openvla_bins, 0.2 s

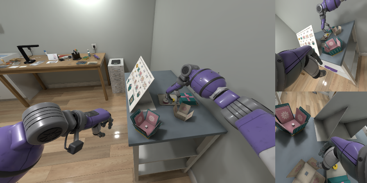R 237 68 654, 27 88 39, -82 0 58, 21, tips 15 29 124, 21 65 125, 4 65 125, -13 66 122. L -129 160 412, 5 75 66, -52 58 -63, 11, tips 15 -28 124, 15 -65 126, 7 -43 74, -10 -40 66. Base. Camera 543, 0 -80 -60

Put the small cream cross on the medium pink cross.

128 128 128 128 128 128 57 128 128 128 128 128 128 128 128 128 128 128 128 128 128 128 128 128 128 29 128 128 128 128 128 128 128 128 128 128 128 128 128 128 128
